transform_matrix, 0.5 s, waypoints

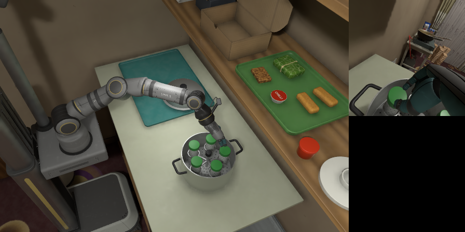R 632 -315 986, 40 -3 -92, -7 -100 0, 14, tips 13 21 104, 13 57 105, 5 37 62. Base. Camera 192 -879 1952, 24 60 -76, 93 -38 -1
matrix: 0.914 -0.071 0.399 0.632 -0.065 -0.997 -0.028 -0.315 0.400 0.000 -0.917 0.986; gripper: 0.014; thumb: 0.013 0.021 0.104; index: 0.013 0.057 0.105; middle: 0.005 0.037 0.062
base: 0.000 0.000 0.000

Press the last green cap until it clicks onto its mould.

matrix: 0.928 -0.007 0.372 0.612 -0.008 -1.000 0.001 -0.257 0.372 -0.004 -0.928 0.959; thumb: 0.012 0.020 0.104; index: 0.013 0.058 0.105
